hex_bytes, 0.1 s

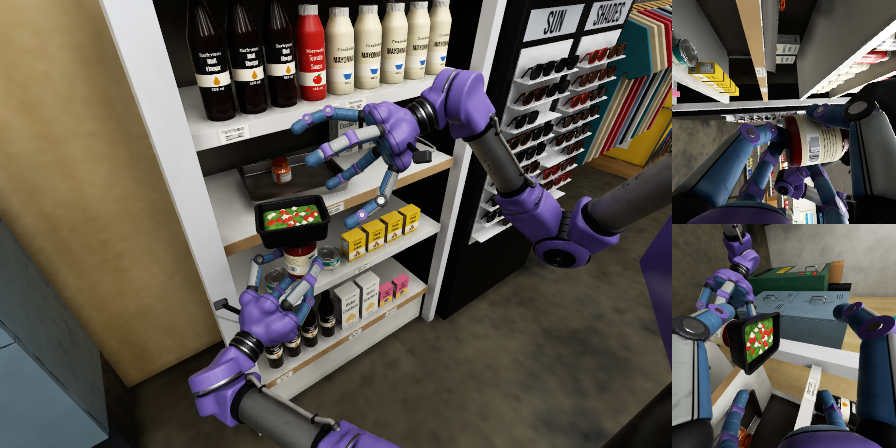R -26 287 549, -88 42 -24, -47 -64 61, 180, tips 0 -100 179, 100 0 179, 0 100 179, -100 0 179. L -87 511 533, 45 -14 88, -67 -70 24, 46, tips 0 56 178, 9 0 177, -1 -10 177, -56 -2 178. Camera 1446, -1 59 81, 100 2 0

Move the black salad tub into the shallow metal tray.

7F881087280080080013A800800800800800800800800800800800800800800800800800800D64800800800800800800800800800800800800
